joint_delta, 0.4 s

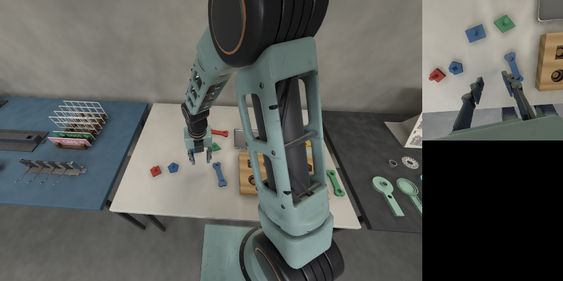R joints -29 30 3 121 -4 29 24, 377 214 122, 0 -1 -100, 19 -98 1, 52. Torso joints 361. Base. Camera -5 140 751, 61 4 -79, 7 -100 0

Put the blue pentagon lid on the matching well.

R406595506363497539568500
